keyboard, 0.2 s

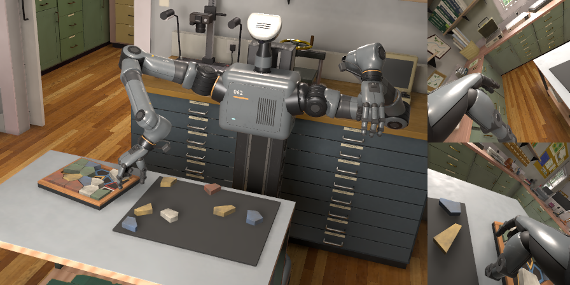R -236 918 1594, -2 100 -1, -89 -2 -45, 44, tips 17 5 124, 27 87 125, 6 44 75, -13 41 66. L 508 606 1493, 0 100 0, 1 0 100, 96, tips 17 13 122, 29 -106 123, 6 -107 125, -18 -107 121. Base. Camera 990, 3 42 91, 100 -6 0

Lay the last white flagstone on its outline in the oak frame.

R> d45 s33 q4 x1
